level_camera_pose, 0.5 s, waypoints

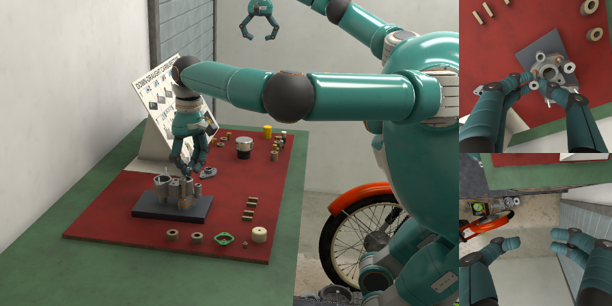R 112 312 1797, -1 100 0, -98 -1 18, 42, tips 0 -30 129, 12 29 130, -12 29 130. L -88 494 1080, 0 100 1, -67 1 -74, 9, tips 0 13 145, 12 -13 146, -12 -14 147. Base. Camera 610, 1 39 92, 100 -2 0
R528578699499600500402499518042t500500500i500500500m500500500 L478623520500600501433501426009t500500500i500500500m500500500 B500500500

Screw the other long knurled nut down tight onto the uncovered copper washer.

L477623520500600501406499533010t500500501i500500501m500501499
